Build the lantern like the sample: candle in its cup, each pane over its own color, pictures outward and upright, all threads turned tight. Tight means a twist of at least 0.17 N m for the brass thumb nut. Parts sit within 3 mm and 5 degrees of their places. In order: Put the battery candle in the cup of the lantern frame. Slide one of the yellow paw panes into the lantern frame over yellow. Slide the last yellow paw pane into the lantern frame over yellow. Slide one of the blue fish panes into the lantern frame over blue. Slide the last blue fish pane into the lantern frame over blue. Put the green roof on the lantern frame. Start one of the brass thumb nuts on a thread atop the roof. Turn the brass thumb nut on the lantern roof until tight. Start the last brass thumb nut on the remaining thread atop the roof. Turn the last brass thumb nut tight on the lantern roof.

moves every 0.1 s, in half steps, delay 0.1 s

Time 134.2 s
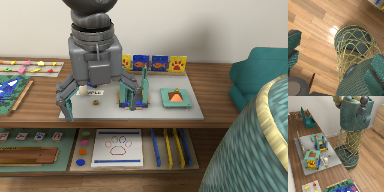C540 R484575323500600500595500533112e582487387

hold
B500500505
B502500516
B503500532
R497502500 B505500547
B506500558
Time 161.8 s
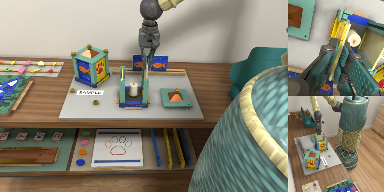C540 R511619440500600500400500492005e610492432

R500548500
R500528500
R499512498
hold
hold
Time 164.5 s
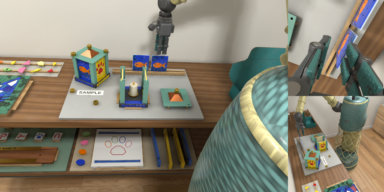C540 R531623491500600500482500598030e610493434

R506524518
R501516504
hold
hold
hold
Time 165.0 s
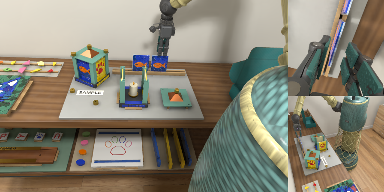C540 R533628497500600501492499600030e608496437

R503508498
R503520498499500498500
R503534498
R500542497
R500536497
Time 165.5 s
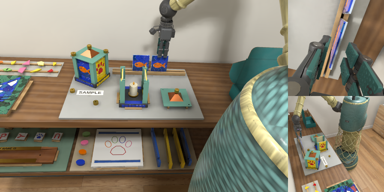C540 R534631496500600501492499600030e607498438

R499524498500500500470
hold
hold
hold
R502500499
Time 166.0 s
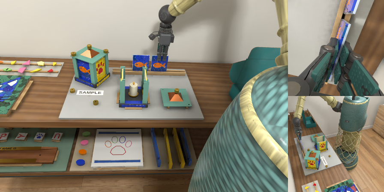C540 R534637496500600500492500600005e605500440

hold
R500496500
R500484500
R499466498
R496436495501494502500
R493410490501484502500
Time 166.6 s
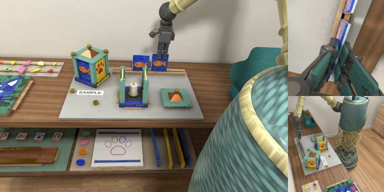C540 R534630496500600501490499600005e608497438

R483406478500454500500
R472418466499424498500
R467438462500408500500
R466454461500404500500e536512511
R466462458500402500500e527516512
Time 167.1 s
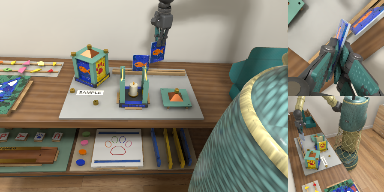C540 R527611488500600501431500572005e619495436

R464464455500402500500
R460466453500402500500
R460470453498402501500
R461474452498402501500
R461476452500402500500
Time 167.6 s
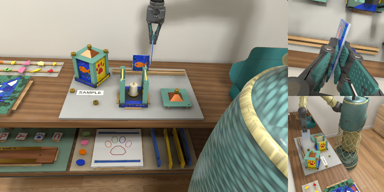C540 R518603477500600501400500498005e623500439

R460474450500402500500
R458474451498402501500
R460474453498402501500
R462476453500402500500
R460476450500404500500
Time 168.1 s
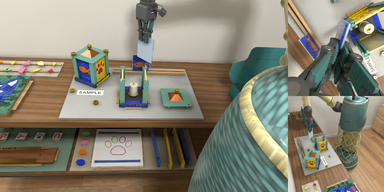C540 R507597464500600501441501419005e622506445

R459478448498408501500
R457482450498424501500
R460490453500444500500
R472504466500470500500
R487514482500488500500
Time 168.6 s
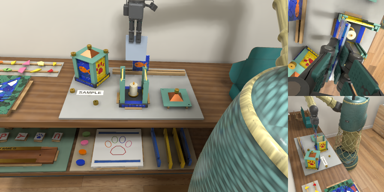C540 R496593451500600501506501400005e615509447

R498512494
hold
hold
hold
R499512498
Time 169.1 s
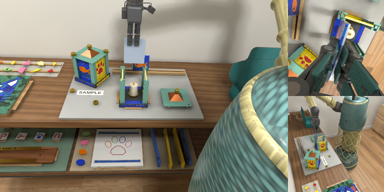C540 R495595450500600501508501400005e613510448

R500528500500502500500
R500536500
R500536500
R500544497
R500560497
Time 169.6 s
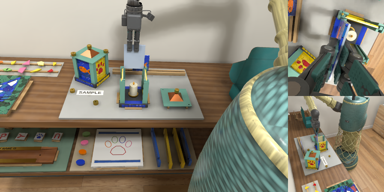C540 R495605450500600501507501400005e611513450

R499582498e476518511
R499594498e472524513
R499588498
R499572498
R499548498
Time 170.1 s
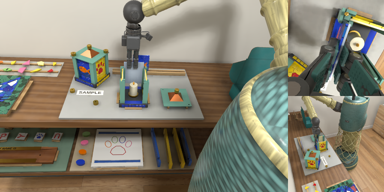C540 R495626450500600501507501400005e606518453

R499528498
R499512498
hold
hold
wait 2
R499498498500500500518
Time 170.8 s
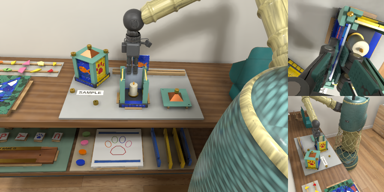C540 R495631450500600501508501400005e604521454

hold
hold
hold
R502496499
R502486499
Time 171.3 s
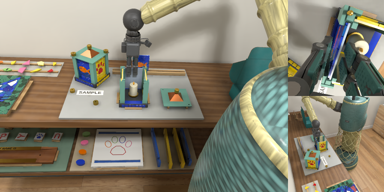C540 R495631450500600501508500400024e604521454

R500470500
R499454506
R502446516
R509458548
R514478582500500500506
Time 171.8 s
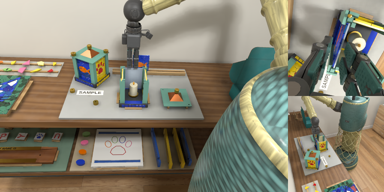C540 R496621453500600501508501400024e607518453

R518500604
R518512611
R518516611
R517516607
R515518591
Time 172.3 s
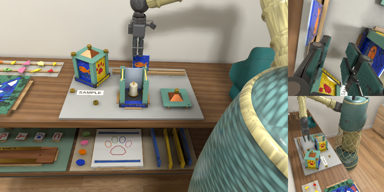C540 R501622484500600500508500400030e613527458

R512520569
R506520538
R502518513
R500510500
hold
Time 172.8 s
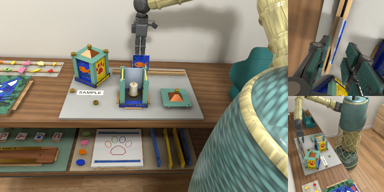C540 R503627494500600500508500400030e613531460

R499500498500500500500
hold
hold
R499508498
R502520499
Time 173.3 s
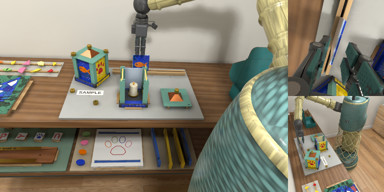C540 R503628494500600500508500400030e612532460

R502534499500498500500
R500542500
R500536500
R499524498500500500470
R500510497
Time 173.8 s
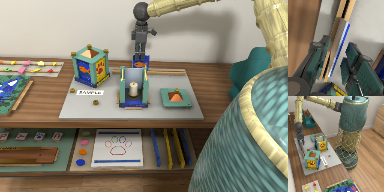C540 R503637494501600500508500400030e611535461

hold
hold
R499496498
R499484498
R499466498
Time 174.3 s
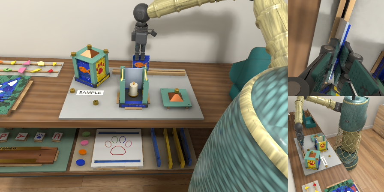C540 R503637494501600500508500400005e611535462

R499436498
R499410496
R500394483
R498388467
R495396446
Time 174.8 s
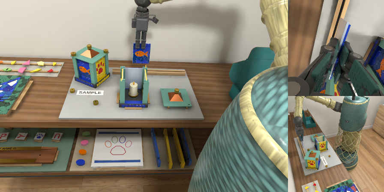C540 R503617492500600500508500400005e615529459

R493408428
R492428409
R491446394
R491466387
R490478383
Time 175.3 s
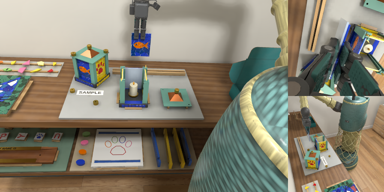C540 R501596469500600501508501400005e618516452

R490486380e491462474
R490490380
R491490382
R491492387
R493494403
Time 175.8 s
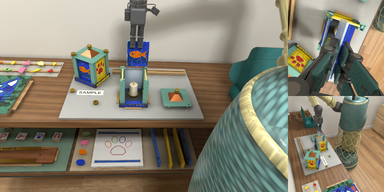C540 R499593438500600501508501400005e616506445

R494502422
R496508451
R498514477
R498510494
hold
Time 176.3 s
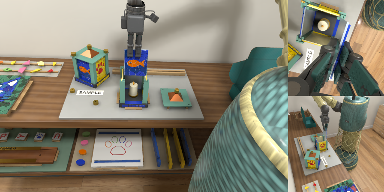C540 R497595424500600500508500400005e612502442

hold
hold
R499512498500502500500
R496528498
R496536498
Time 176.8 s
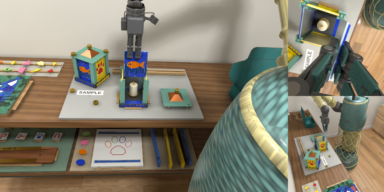C540 R497597424500600500507500400005e611502442

R497538500
R500546500
R502560499
R499580498
R499594498
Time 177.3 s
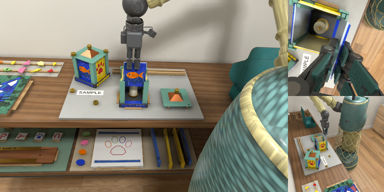C540 R497613424500600500507500400005e605507446

R500588500
R500572500
R502548499
R500530497
R499512498
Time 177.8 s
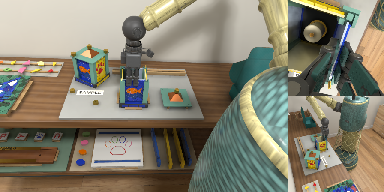C540 R497631424500600500508500400005e599513449

hold
hold
R502498499500500500518
hold
hold
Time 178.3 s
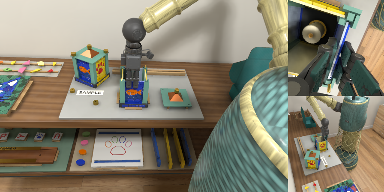C540 R497631424500600500508500400019e598513449

hold
R499498498
R499488498
R500472500
R504450502
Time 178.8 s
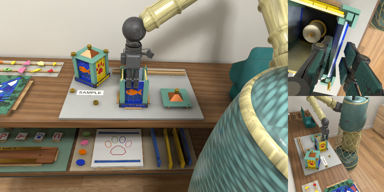C540 R497630424500600500508500400024e599513449

R512434503
R538440511
R567458520500500500522
R590484527
R603502531
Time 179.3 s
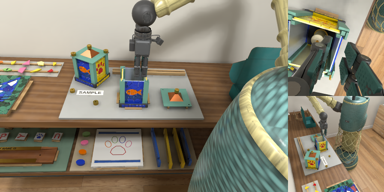C540 R507616427499600500507500400034e613509447

R603514531
R603522531
R601530532
R599538529
R592550526
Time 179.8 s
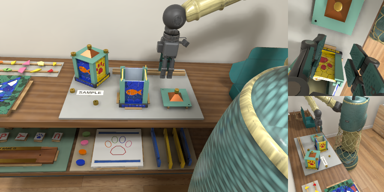C540 R535621435499600500507500400046e644518449

R580562523
R555568516
R530564510
R511548504
R504530499
